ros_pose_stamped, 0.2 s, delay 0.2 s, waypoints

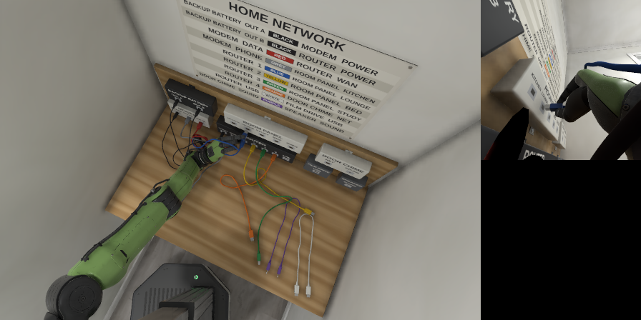R -311 -675 996, -95 -30 5, 0 18 98, 1, tips 11 34 124, 17 55 124, 6 45 63, -10 43 56. Base. Camera -319 -244 2063, 1 -31 -95, -100 -2 -1
pose: {position: {x: -0.3114, y: -0.6753, z: 0.9959}, orientation: {x: 0.516, y: -0.456, z: -0.377, w: 0.620}}
gripper: {position: 0.0010}
thumb: {thumb_x: 0.0114, thumb_y: 0.0339, thumb_z: 0.1239}
index: {index_x: 0.0167, index_y: 0.0549, index_z: 0.1244}
middle: {middle_x: 0.0064, middle_y: 0.0449, middle_z: 0.0631}
ring: {ring_x: -0.0100, ring_y: 0.0426, ring_z: 0.0556}
base: {forward: 0.0000, left: 0.0000, turn_left: 0.000}

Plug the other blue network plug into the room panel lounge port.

pose: {position: {x: -0.3134, y: -0.6773, z: 0.9959}, orientation: {x: 0.513, y: -0.472, z: -0.362, w: 0.619}}
gripper: {position: 0.0000}
thumb: {thumb_x: 0.0181, thumb_y: 0.0628, thumb_z: 0.1113}
index: {index_x: 0.0211, index_y: 0.0299, index_z: 0.1117}
middle: {middle_x: 0.0064, middle_y: 0.0449, middle_z: 0.0629}
ring: {ring_x: -0.0100, ring_y: 0.0427, ring_z: 0.0556}
